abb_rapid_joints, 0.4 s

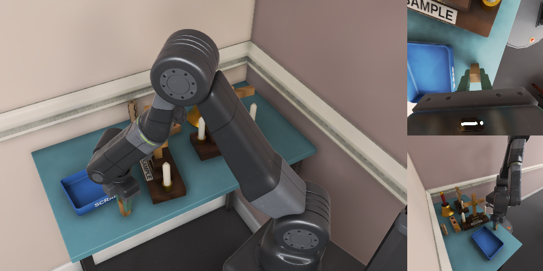R joints -31 44 96 0 40 123, 484 184 44, 0 0 -100, -100 3 0, 21. Torso joints 449. Camera -128 536 971, 49 -53 -70, -72 -70 3
MoveAbsJ [-31.4,43.7,95.9,0.3,40.3,122.8], vmax, fine, tool0;
g_MoveTo 21.4;
Set_torso [449.2];

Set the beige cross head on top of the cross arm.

MoveAbsJ [-31.4,41.3,95.8,0.3,42.8,123.4], vmax, fine, tool0;
g_MoveTo 11.6;
